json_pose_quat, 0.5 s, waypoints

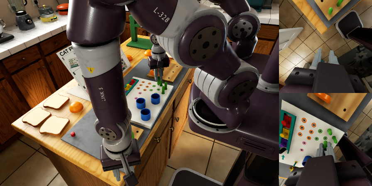R 370 -149 104, -1 0 -100, -77 -64 1, 13. L 242 377 138, 1 0 -100, -77 -64 -1, 27. Base. Camera 56 564 640, 41 -66 -63, -87 -48 -6
{"right": {"position": [0.370, -0.149, 0.104], "rotation": [0.004, 0.905, -0.426, -0.005], "gripper": 0.013}, "left": {"position": [0.242, 0.377, 0.138], "rotation": [0.004, -0.905, 0.425, -0.003], "gripper": 0.027}, "base": [0.000, 0.000, 0.000]}

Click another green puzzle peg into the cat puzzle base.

{"right": {"position": [0.370, -0.149, 0.066], "gripper": 0.000}, "left": {"rotation": [0.003, -0.905, 0.425, -0.003]}}
